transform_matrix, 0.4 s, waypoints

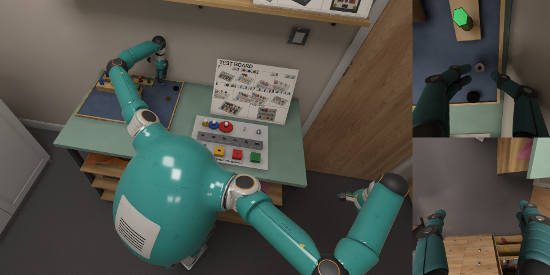R 272 -555 1013, 0 0 -100, 89 46 0, 126, tips 0 -75 146, 12 74 147, -12 74 147. L 516 561 856, 0 0 -100, 93 36 0, 34, tips 0 26 145, 12 -25 147, -12 -25 147. Base. Camera -279 -306 1824, 50 33 -80, 60 -80 5
right matrix: -0.458 0.889 0.000 0.272 0.889 0.458 0.003 -0.555 0.003 0.001 -1.000 1.013; gripper: 0.126; thumb: 0.000 -0.075 0.146; index: 0.012 0.074 0.147; middle: -0.012 0.074 0.147
left matrix: -0.360 0.933 0.000 0.516 0.933 0.360 -0.002 0.561 -0.002 -0.001 -1.000 0.856; gripper: 0.034; thumb: 0.000 0.026 0.145; index: 0.012 -0.025 0.147; middle: -0.012 -0.025 0.147
base: 0.000 0.000 0.000

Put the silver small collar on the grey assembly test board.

right matrix: -0.458 0.889 -0.001 0.272 0.889 0.458 0.003 -0.555 0.003 0.001 -1.000 1.013
left matrix: -0.360 0.933 0.002 0.516 0.933 0.360 0.001 0.560 0.000 0.002 -1.000 0.855; middle: -0.012 -0.026 0.147
